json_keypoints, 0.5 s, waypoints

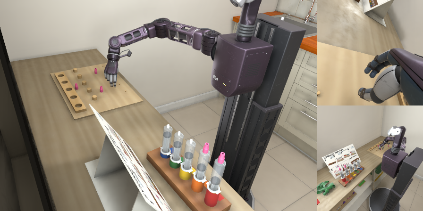R 461 -406 81, 0 0 -100, 50 86 0, 28, tips 12 19 104, 20 59 105, 5 60 105, -9 34 56, -18 33 50. Base. Camera 817 747 765, -39 -73 -56, -90 44 6
{"arm": {"points": [460.5, -406.0, 201.5, 448.5, -426.6, 81.4, 472.5, -385.2, 81.5], "thumb": [12.1, 19.1, 104.1], "index": [20.1, 59.4, 105.2], "middle": [5.5, 59.6, 104.8], "ring": [-8.7, 33.6, 55.5], "little": [-18.3, 32.6, 49.8]}, "base": [0.0, 0.0, 0.000]}

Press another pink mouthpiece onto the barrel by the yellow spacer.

{"arm": {"points": [461.4, -404.6, 201.7, 449.3, -425.4, 81.8, 473.4, -384.0, 81.7], "thumb": [12.2, 19.0, 104.1], "index": [20.1, 60.1, 105.2], "middle": [5.5, 59.5, 104.8], "little": [-17.2, 32.7, 50.5]}, "base": [16.3, -89.6, 0.074]}
